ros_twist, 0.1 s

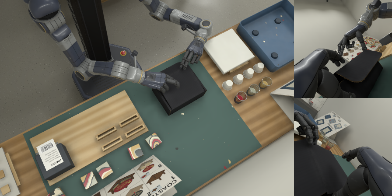R 539 113 121, 34 41 -85, 53 66 53, 96, tips 15 -9 124, 24 103 125, 7 103 125, -10 40 66, -22 39 60. L 479 258 83, 44 -68 -59, -32 49 -81, 76, tips 15 -1 124, 24 -92 125, 6 -92 125, -10 -40 66, -21 -39 59. Base. Camera 888 -237 1211, -29 21 -93, 51 86 3

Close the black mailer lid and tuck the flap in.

right_twist: {linear: {x: -0.001, y: 0.001, z: -0.006}, angular: {x: 0.00, y: 0.00, z: 0.00}}
right_gripper: {position: 0.096}
right_thumb: {thumb_x: 0.000, thumb_y: 0.000, thumb_z: 0.000}
right_index: {index_x: 0.000, index_y: 0.000, index_z: 0.000}
right_middle: {middle_x: 0.000, middle_y: 0.000, middle_z: 0.000}
right_ring: {ring_x: 0.000, ring_y: 0.000, ring_z: 0.000}
right_little: {little_x: 0.000, little_y: 0.000, little_z: 0.000}
left_twist: {linear: {x: 0.000, y: -0.066, z: 0.015}, angular: {x: 0.00, y: 0.00, z: 0.00}}
left_gripper: {position: 0.076}
left_thumb: {thumb_x: 0.000, thumb_y: 0.000, thumb_z: 0.000}
left_index: {index_x: 0.000, index_y: 0.000, index_z: 0.000}
left_middle: {middle_x: 0.000, middle_y: 0.000, middle_z: 0.000}
left_ring: {ring_x: 0.000, ring_y: 0.000, ring_z: 0.000}
left_little: {little_x: 0.000, little_y: 0.000, little_z: 0.000}
cmd_vel: {linear: {x: 0.000, y: 0.000}, angular: {z: 0.00}}
